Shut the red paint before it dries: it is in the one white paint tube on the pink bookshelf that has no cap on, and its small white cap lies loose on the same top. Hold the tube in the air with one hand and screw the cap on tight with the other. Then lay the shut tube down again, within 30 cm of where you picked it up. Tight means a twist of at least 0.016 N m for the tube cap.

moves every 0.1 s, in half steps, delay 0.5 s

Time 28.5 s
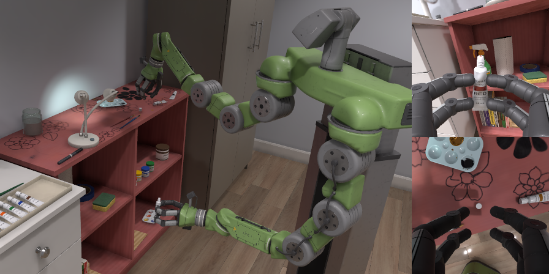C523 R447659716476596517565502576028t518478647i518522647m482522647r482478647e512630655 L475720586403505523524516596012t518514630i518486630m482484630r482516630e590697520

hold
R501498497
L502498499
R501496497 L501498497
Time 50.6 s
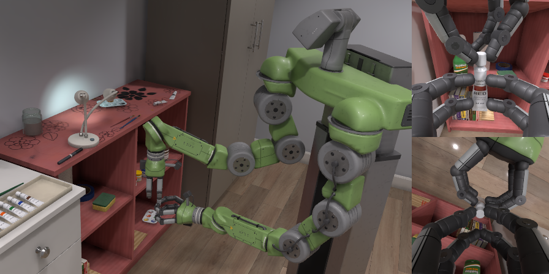C523 R473710595502600501499501400007t518488646i518512646m482505646r482494646e545669599 L476723596408511537537500593012t518513630i518485631m482484630r482516630e588695522

R503498503500524500500t500506498i500492497m500493497r500507497 Lt500495497i500510495m500513493r500488494
R503498508501546502500 Lr500487493
R505498509503556501500m500492497e503502501
R505498509502560499500t500507497i500490496m500491496r500508496e503498501 Le500506500
R506500506502560499500t500509496i500488495m500489495r500510495e505494503
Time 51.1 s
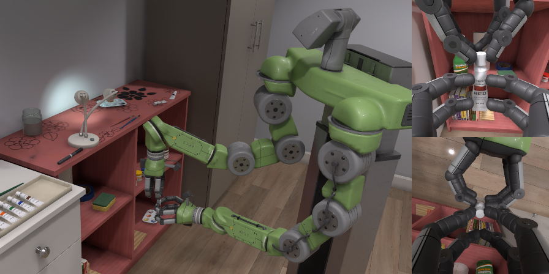C523 R473710596502600500489500401008t518488646i518512646m482505646r482493646e545669599 L476723596408511537537500593012t518513630i518486631m482484630r482516630e588695522

R506500506503560501500t500510496i500486495m500488494r500512495
R506496506501560502500t500511495i500484493m500486492r500514493
R508498506500560500500t500507497i500491496m500492496r500508496e505502503
R508498506502558499500t500508496i500489495m500490495r500510495e507498502
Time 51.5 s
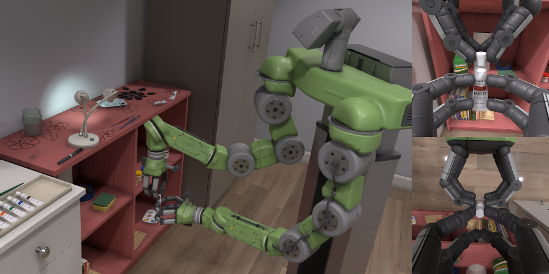C523 R473710597502600500462501407008t518488647i518512646m482505646r482493646e546670600 L476723596408511537537500593011t518513630i518486630m482484630r482516630e588695522

R510498505502558499500t500509496i500488495m500489495r500511495e509496501
R511498503503560501500t500506497i500490496m500492496r500508496e509502501
R511498503501560502500t500505498i500491497m500493497r500507497e509502501
R511498501500560500500e509502501
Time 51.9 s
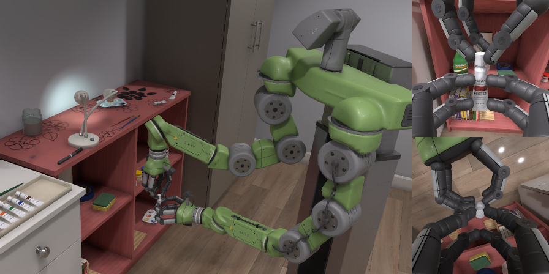C523 R474710599502600500423501436007t518488646i518512646m482505646r482494645e547670600 L476723596408511537537500593011t518513630i518487630m482484630r482516630e588696522

R511498501502558499500t500506498e506502500
R509498501502550499500e506502500
R508498499500540500500e506500500
R506498498500524500500t500507497i500490496m500491496r500508497e504498501
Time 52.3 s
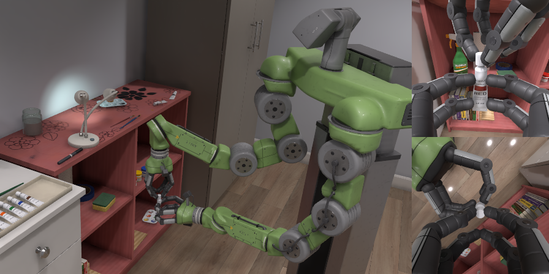C523 R476710599502600501405502468008t518488646i518512646m482505646r482493645e548670600 L476723596408511537537500593011t518513630i518487630m482484630r482516630e588695522

Ri500489495r500509496
hold
Rt500505498i500491497m500493497r500507497 Li500511494m500503500r500494497
R502498499i500492497 Lt500497499i500509495m500500501r500498499
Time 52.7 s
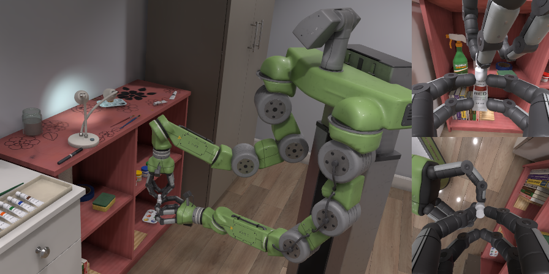C523 R478710600502600500401502511008t518488646i518512647m482505646r482493645e550670600 L476723596408511537537500593011t518514630i518487630m482484630r482516630e588695522

Lt500499500i500504499m500499501r500499500
Lt500501500i500499500m500498500r500501500
Lt500502500m500497500r500502500
Lt500502500i500498500m500497500r500502500
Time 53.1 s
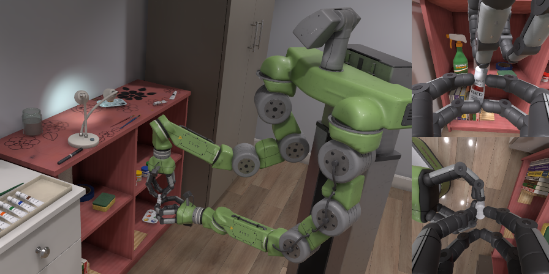C523 R478710600502600500402502519007t518488646i518512646m482505646r482493646e550670600 L476723596408511537537500593011t518512629i518485631m482495624r482510627e588695522

Lt500503500i500498500m500497500r500503500
Lt500507502i500494500m500492502r500506501
Lt500511502i500491499m500487504r500511502
Lt500508501i500493499m500487504r500510502
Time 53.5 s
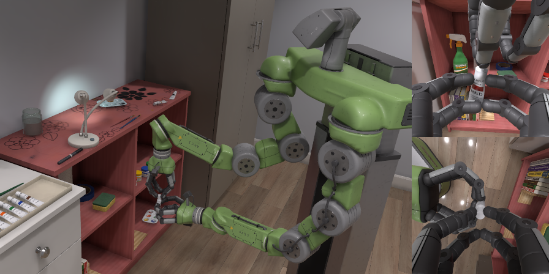C523 R478710600502600500402502518007t518488646i518512646m482505646r482493646e550670600 L476723596408511537537500593013t518513630i518484632m482494625r482510627e588695522

Lm500490503r500508502
Lm500494502
hold
hold
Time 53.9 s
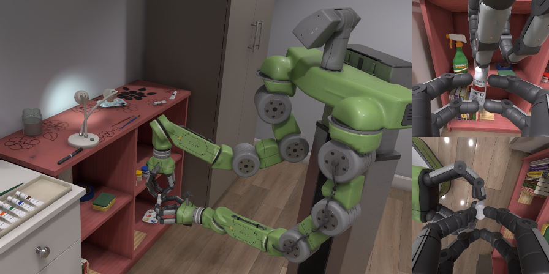C523 R478710600502600500402502518007t518488646i518512646m482505646r482493646e550670600 L476723596408511537537500593019t518517630i518482632m482490625r482514628e588695522

hold
hold
hold
R502498499501498502500
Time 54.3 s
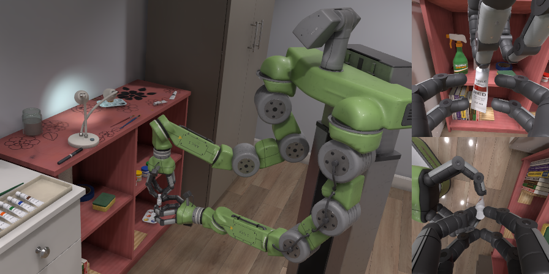C523 R478710600502600500402502518007t518488646i518512646m482505646r482493646e550670600 L476723596408511537537500593034t518525631i518475631m482477629r482524630e588695522

R502498499502492499500
R501498497506486498500
R497496499508476497500 L500496500
R497496497509468495500 L501496502
R497496497511464494500 L501494502
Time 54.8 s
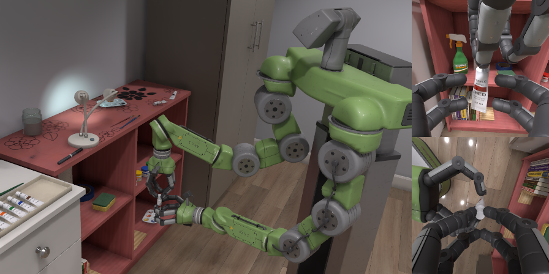C523 R478710600502600500402502518007t518488646i518512646m482505646r482493646e550670600 L476723596408511537537500593034t518525631i518475631m482476630r482524630e588695522

R497496497513462494500 L501494504
R497496497511466494500t501506498i499492497 L499494504
R499498496508474497500i499492497 L499494503
R499498498504486499500i499492497
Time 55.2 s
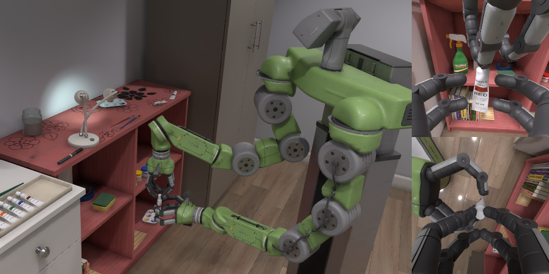C523 R478709600504600504400503505007t518488646i518512646m482505646r482493646e549669600 L476723596408511537537500593034t518525631i518475631m482476630r482524630e588695522

Ri499492497 L502498499
Ri499492497
hold
hold
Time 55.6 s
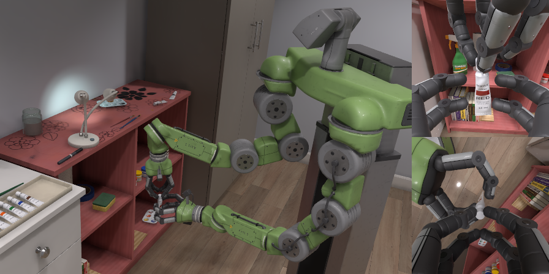C523 R477709599506599513402509481007t518488646i518512646m482505646r482493646e547666599 L476722597408511537537500593034t518525631i518475631m482476630r482524630e588695522

R503498501495506504500 Lt500495500i500503500m500502501r500498501
R504498501491512505500 Lt500493500i500505500m500504501r500496501
R504498501491510503500 L504498499i500505500m500505500r500495500
R503498501496504501500 Li500505500m500505500r500495500
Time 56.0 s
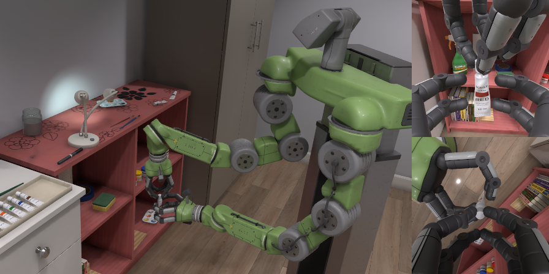C523 R477709599506599515403509477007t519489646i518512646m482505646r482493646e547665598 L476722597408511537537500593034t518525631i518475631m482476630r482524630e587695522

R502500499 Lt500498500i500505500m500505500r500495500
Li500505500m500505500r500495500
Lt500498500i500505500m500505500r500495500
Lt500497500i500505500m500500499r500500499
